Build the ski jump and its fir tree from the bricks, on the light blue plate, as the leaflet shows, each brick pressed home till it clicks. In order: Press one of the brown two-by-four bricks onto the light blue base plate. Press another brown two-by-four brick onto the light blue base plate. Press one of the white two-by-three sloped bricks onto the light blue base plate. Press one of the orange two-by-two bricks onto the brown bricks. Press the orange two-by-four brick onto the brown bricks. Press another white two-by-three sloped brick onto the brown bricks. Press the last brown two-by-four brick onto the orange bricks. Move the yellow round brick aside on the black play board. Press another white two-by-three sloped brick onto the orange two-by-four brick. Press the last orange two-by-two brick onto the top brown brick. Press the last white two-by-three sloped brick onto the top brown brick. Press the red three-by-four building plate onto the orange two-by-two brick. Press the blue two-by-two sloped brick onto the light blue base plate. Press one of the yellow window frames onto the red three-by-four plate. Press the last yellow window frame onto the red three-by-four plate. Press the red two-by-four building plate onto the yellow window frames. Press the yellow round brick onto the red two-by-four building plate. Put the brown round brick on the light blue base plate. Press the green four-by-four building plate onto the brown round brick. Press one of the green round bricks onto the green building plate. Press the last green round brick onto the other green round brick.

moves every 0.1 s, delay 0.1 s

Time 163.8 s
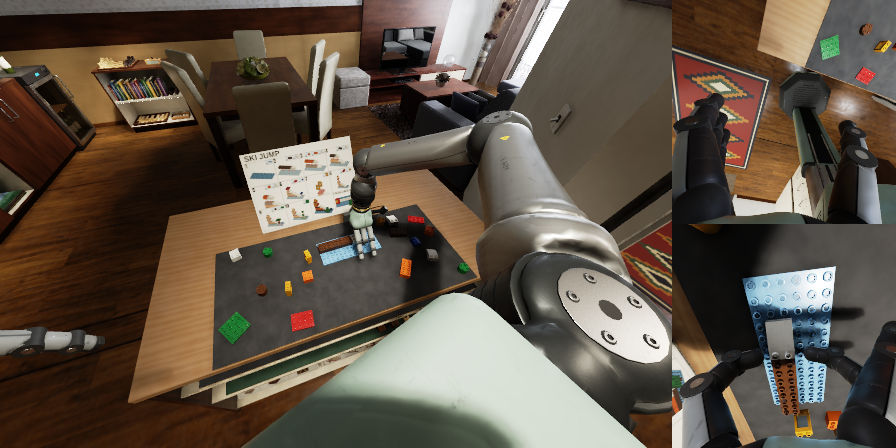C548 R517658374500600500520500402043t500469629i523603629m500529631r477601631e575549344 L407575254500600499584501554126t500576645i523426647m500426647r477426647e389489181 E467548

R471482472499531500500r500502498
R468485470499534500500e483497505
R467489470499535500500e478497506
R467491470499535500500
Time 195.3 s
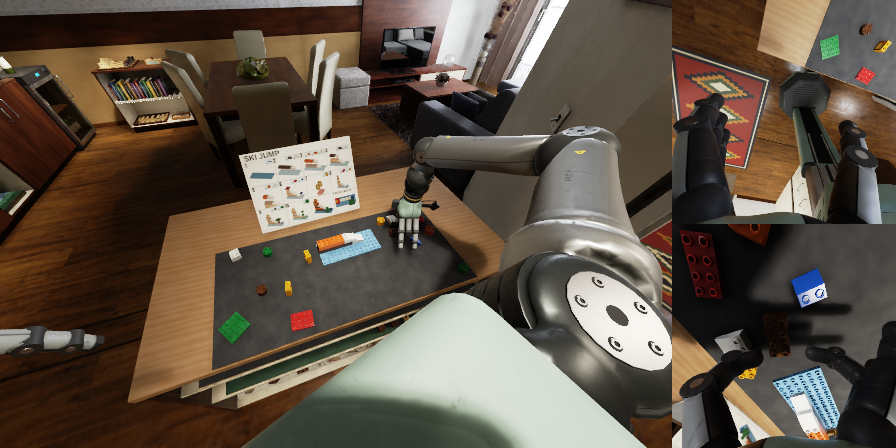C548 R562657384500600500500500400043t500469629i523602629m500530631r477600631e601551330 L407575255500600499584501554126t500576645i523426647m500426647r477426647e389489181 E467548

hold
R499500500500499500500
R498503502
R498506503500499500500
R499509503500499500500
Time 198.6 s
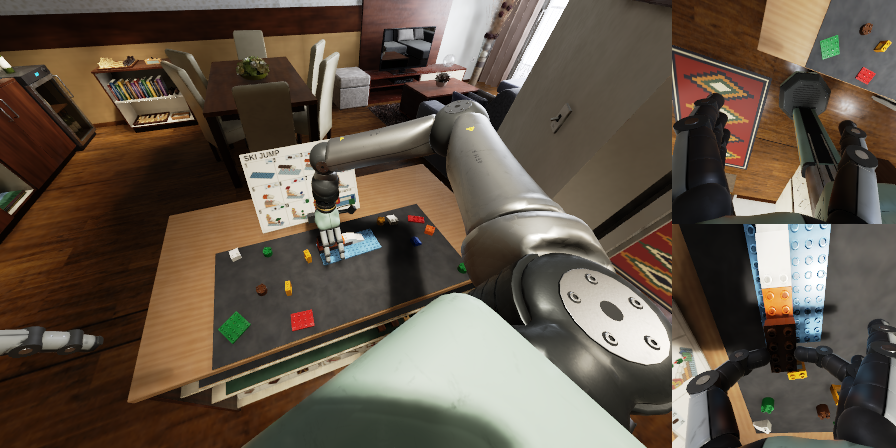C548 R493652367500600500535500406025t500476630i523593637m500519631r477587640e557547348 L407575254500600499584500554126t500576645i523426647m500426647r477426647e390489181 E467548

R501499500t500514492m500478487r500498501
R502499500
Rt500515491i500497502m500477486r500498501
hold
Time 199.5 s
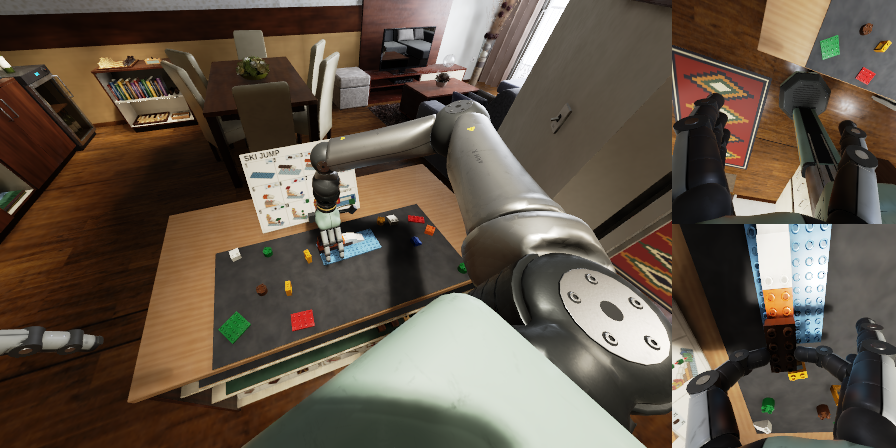C548 R493652368501600500535500406025t500476630i523585642m500518631r477582643e556547348 L407575254500600499584500554126t500576645i523426647m500426647r477426647e390489181 E467548

R499502498t500519489i500499500m500473482r500498501
R500502498
R500502499t500519488i500498501m500472481r500497501
R500501499i500496502
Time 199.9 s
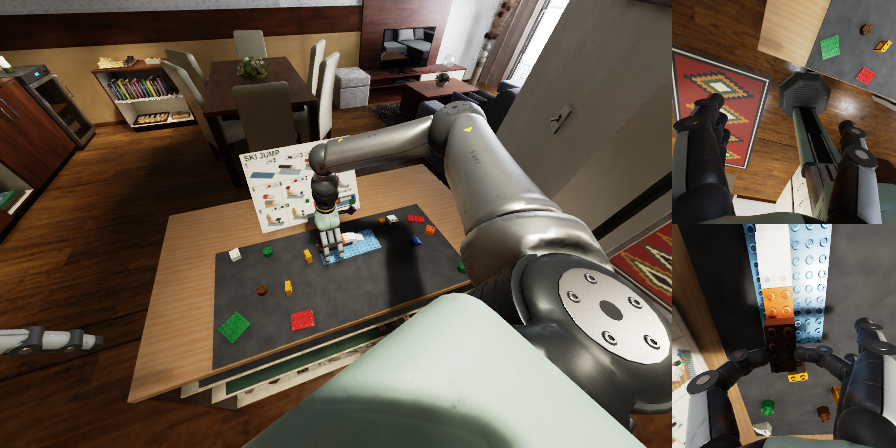C548 R492653368501600500535500406025t500476630i523583643m500519631r477579644e556548349 L407575254500600499584500554126t500576645i523426647m500426647r477426647e390489181 E467548

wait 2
Ri500497501r500499500
R500501499
R500505499
R500509499
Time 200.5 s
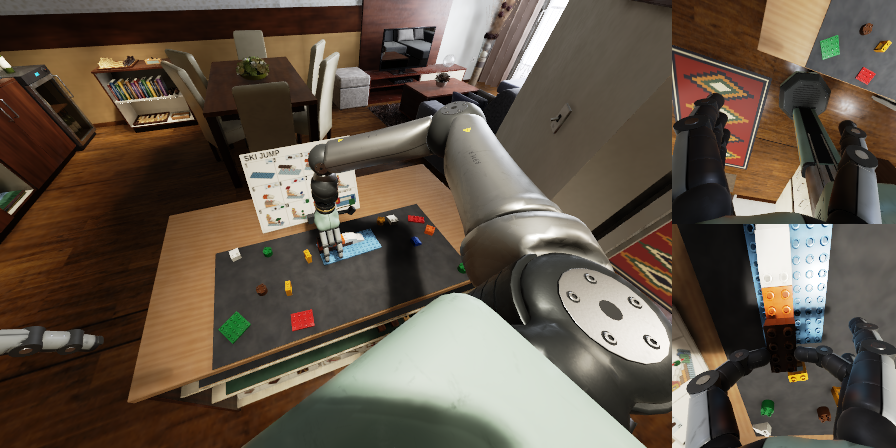C548 R492653368501600500535500406025t500476630i523578645m500519631r477577645e556548349 L407575255500600499584500554126t500576645i523426647m500426647r477426647e390489181 E467548

R500513499
R500515499
R500513499
hold
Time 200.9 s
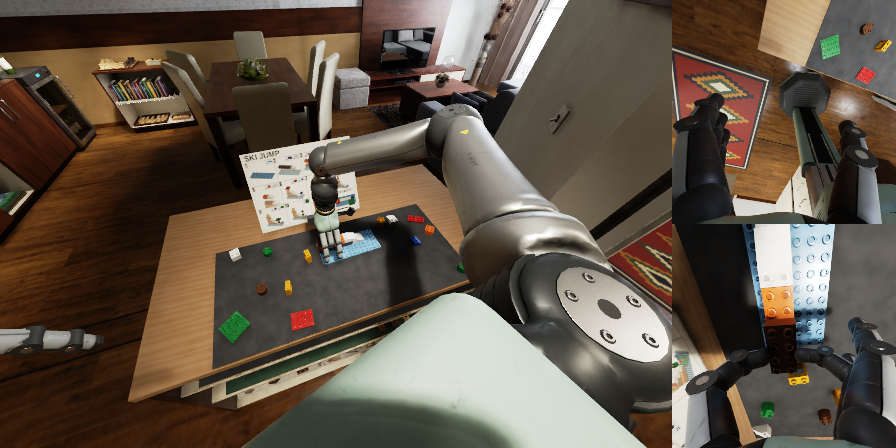C548 R492655368500600500535500406025t500476628i523578645m500519629r477577645e555549350 L407575255500600500584500554126t500576645i523426647m500426647r477426647e389489182 E467548

hold
R500506498
R501502498t500514494m500476489
R500501498t500505498m500491497
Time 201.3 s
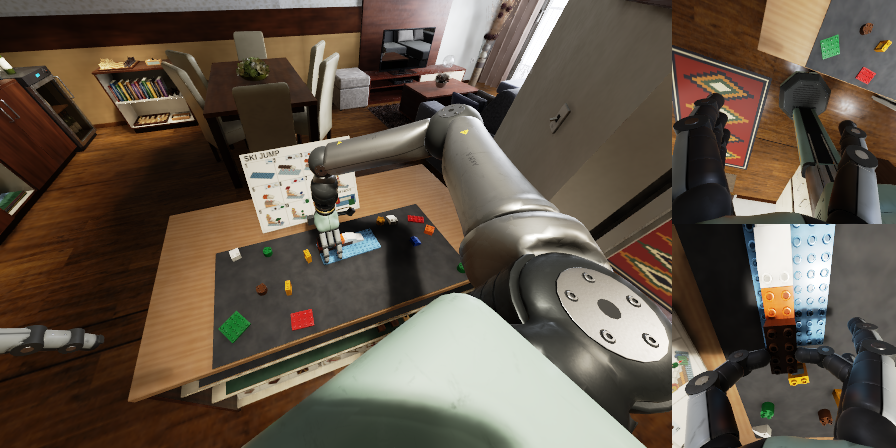C548 R492654368501600500535500406025t500476628i523578645m500519630r477577645e555549349 L407575255500600499584500554126t500576645i523426647m500426647r477426647e390489181 E467548

Rt500500499m500499500
Rt500499500m500501500
R500501499
Rt500499500m500502500
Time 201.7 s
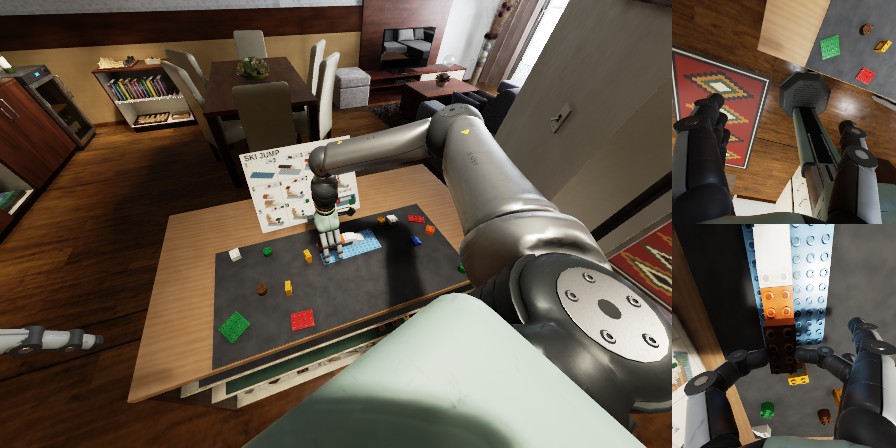C548 R492655367501600500535500406026t500475628i523578645m500519629r477577645e555549349 L407575255500600499584500554126t500576645i523426647m500426647r477426647e390489181 E467548

Rt500496500i500503499m500505500r500503499
Rt500493501i500510495m500508501r500510495
Rt500495501i500514492m500506501r500514493
Rt500498501i500514492r500514492
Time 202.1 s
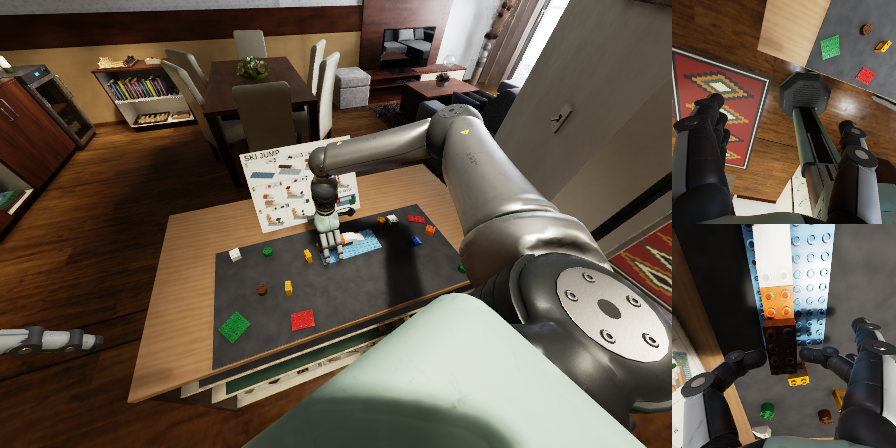C548 R492655367501600500535499406038t500471629i523586641m500526630r477586641e555549348 L407575254500600499584500554126t500576645i523426647m500426647r477426647e390489181 E467548

Rt500501500i500513491r500512492
Rt500501500i500510492r500511492
R501498499i500505496m500501500r500509493
R502489500t500497500m500503500
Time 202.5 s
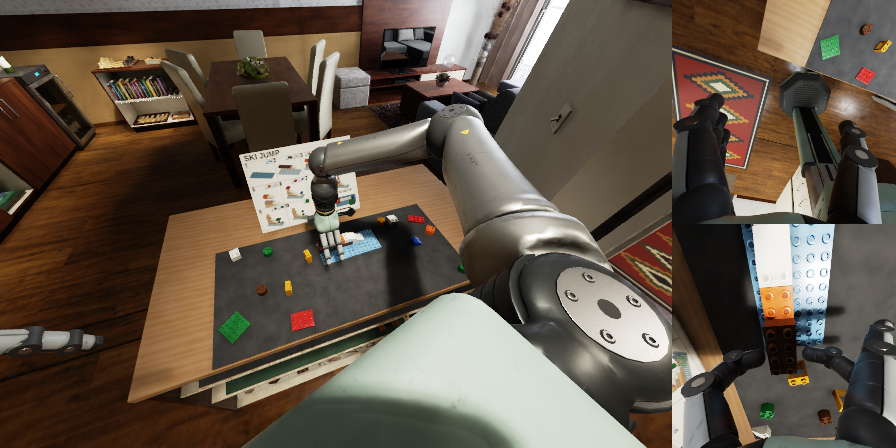C548 R492655367501600500535499406038t500471629i523597634m500527630r477600631e555549348 L407575254500600499584500554126t500576645i523426647m500426647r477426647e390489181 E467548

R505479502500501500500
R518476510500506500500i500504496
R533480519500511500500e524488496
R545487528500515500500e530492494
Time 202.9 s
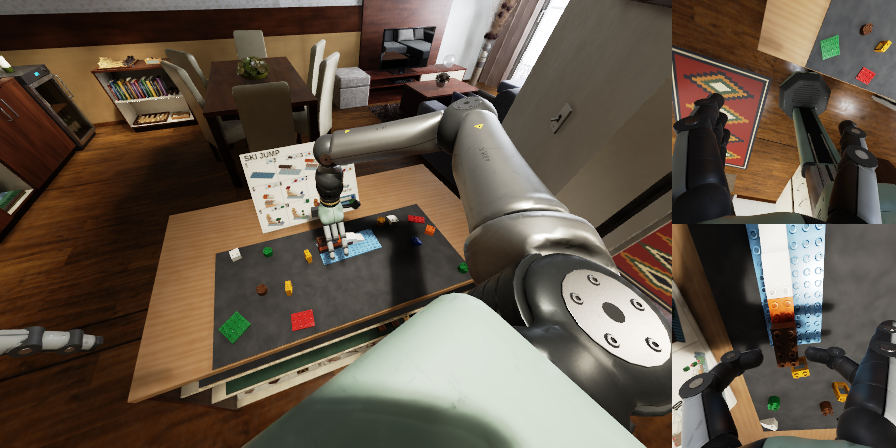C548 R500647372501600500526500404044t500468628i523600632m500530630r477602629e563545347 L407576254500600499584500554126t500576645i523426647m500426647r477426647e390489181 E467548

R549496532500516500500
R551503532499517500500i500502498
R552505534500518500500
R551510532501517500500
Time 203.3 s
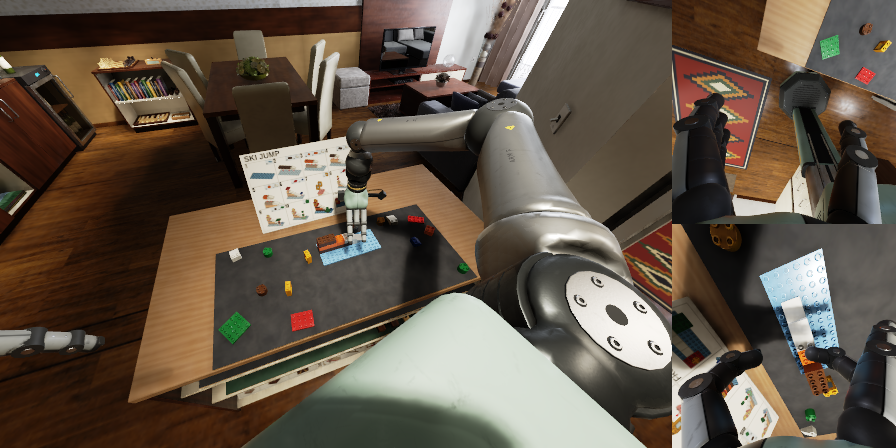C548 R525648388500600499498499400044t500468628i523598633m500530630r477602629e575546344 L407575254500600499584500554126t500576645i523426647m500426647r477426647e389489181 E467548

R549513530501517500500i500503498
R546515529500516500500
R540518525500514500500i500504496
R528519517501509500500i500503497
